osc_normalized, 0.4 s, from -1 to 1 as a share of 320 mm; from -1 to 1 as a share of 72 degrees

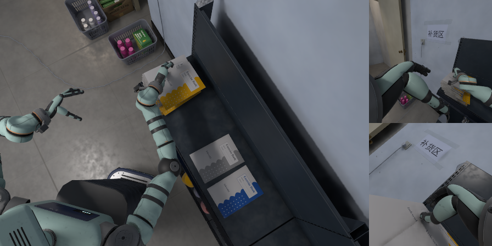R 726 -168 103, 62 -17 -77, 74 -20 64, 25, tips 13 21 105, 18 58 105, 3 59 105. L 438 73 282, 25 -75 -62, -97 -24 -10, 81, tips 13 10 103, 18 -89 104, 3 -89 105. Camera 296 -357 1182, 19 5 -98, 26 -97 0

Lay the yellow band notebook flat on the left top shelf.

[-0.152, -0.012, 0.041, -0.014, -0.057, -0.009, 0.35, 0.000, 0.000, 0.000, 0.000, 0.000, 0.000, 0.000, 0.000, 0.000, 0.000, -0.001, 0.000, 0.000, 0.000, 0.000, -1.00, 0.000, 0.000, 0.000, 0.000, 0.000, 0.000, 0.000, 0.000, 0.000]
